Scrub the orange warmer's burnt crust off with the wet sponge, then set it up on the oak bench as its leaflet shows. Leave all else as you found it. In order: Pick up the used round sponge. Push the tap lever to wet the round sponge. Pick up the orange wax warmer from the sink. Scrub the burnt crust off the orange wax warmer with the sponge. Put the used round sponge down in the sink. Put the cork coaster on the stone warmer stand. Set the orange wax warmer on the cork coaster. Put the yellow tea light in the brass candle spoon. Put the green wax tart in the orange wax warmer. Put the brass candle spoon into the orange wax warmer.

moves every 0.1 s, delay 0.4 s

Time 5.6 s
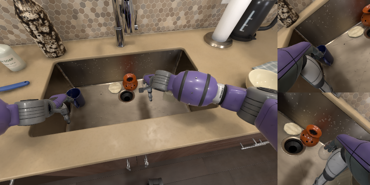C555 R510635350500600500477500597096t515488623i521606624m504606625r487607622e581571290 L414631317500600500522500403096t515512623i521394624m504394625r487393622e378536251 E493555

hold
hold
R500499500 L500499500
R500498500
Re503505503 L500499500e497504497
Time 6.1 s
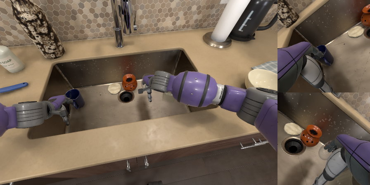C555 R509635350500600500477500597096t515488623i521606624m504606625r487607622e580571290 L414631317500600500523500403096t515512623i521394624m504394625r487393622e377536250 E493555

Re505511504 L500499501e495509494
R500500500e506515505 L500499500e494512492
Re506513506 Le494512491
Re506515507 Le494514491
Re505516507 Le495515491
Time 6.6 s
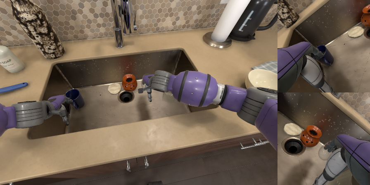C555 R510633349500600500477500597096t515488623i521606624m504606625r487607622e582571290 L414629315500600500523500403096t515512623i521394624m504394625r487393622e377536248 E493555

R500500500e504515506 L500500500e496515491
Re504514505 Le497515492
Re503512505 L500501500e497513494
R500500500e502509504 Le498510495
R500501500e501507502 L500501500
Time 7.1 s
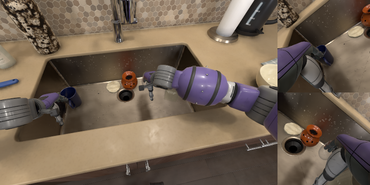C555 R510622345500600501477499597096t515488623i521606624m504606625r487607622e585568289 L415617311500600500523500403096t515512623i521394624m504394625r487393622e374532239 E493555

hold
hold
hold
hold
R500501500
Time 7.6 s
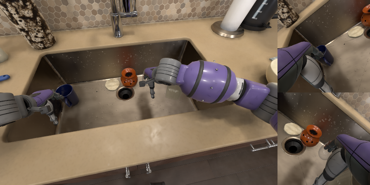C555 R510614342500600501477499597096t515488623i521606624m504606625r487607622e586565288 L415610309500600500523500403096t515512623i521394624m504394625r487393622e374530235 E493555

hold
E507494
E521481
E531471
E528473
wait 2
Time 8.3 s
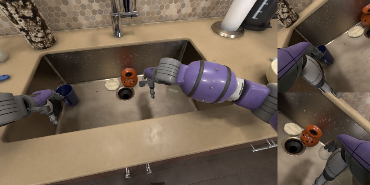C554 R512615342500600500478500598096t515488623i521606624m504606625r487607622e587565287 L416610310500600500522500402096t515512623i521394624m504394625r487393622e374530236 E494554

hold
hold
hold
hold
R501487511502504506500t500501501i500499501m500498500r500498500 L511498511500499500500t500499500i500501500m500502500r500502500
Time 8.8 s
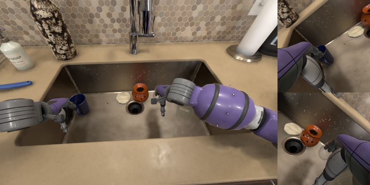C548 R523617338500600500489500599096t515488623i521606624m504606625r487607622e592567275 L425612317500600500511500401096t515512623i521394624m504394625r487393622e375532248 E500548

R503474523504507512500t500507501i500493501m500493500r500493500 L522497522501498500500t500493501i500507501m500507500r500507500
R504467531505509515500t500511501i500488501m500488500r500488500 L531496532501498500500t500489501i500512501m500512500r500512500
R504465531505510516500t500514501i500486501m500488500r500488500 L536496537501497500500t500485501i500514501m500512500r500512500
R503464531505511517500t500513500i500488500m500488500r500488500 L538497539502497501500t500487500i500512500m500512500r500512500
R503465531505510517500t500512500i500489500m500488500r500488500e501494504 L538499538502497501500t500489500i500510500m500512500r500512500e534501548
R503465531505510517500t500513500i500489500m500488500r500488500e499494506 L538504538502497500500t500489500m500504500r500507500e537503544
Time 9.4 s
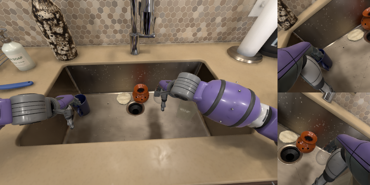C548 R524608346487599505498494600090t515494624i521598625m504600625r488600622e593566275 L432611325500600501513501401090t515506624i521402625m504400625r488400622e379532260 E500548

R503465531506510516500t500513500i500489500m500488500r500488500e497496506 L537509538502497500500t500497500i500501500m500501500r500501500e539507539
R502466530506510516500t500511500i500489500m500488500r500488500e494498506 L536516536502497500500t500497500i500502500m500501500r500502500e541513534
R502466530506510516500t500503500i500498500m500499500r500494500e492499507 L533522534t501484498i500510499m500507499
R503466530505511516500t501517497i500490498m500495499r500495500e491499508 L532528532502498500500t500501500i500501500m500502500r500502500
R502466530505511516500t500501500i500497500m500497500e489499510 L530533530502497500500m500501500
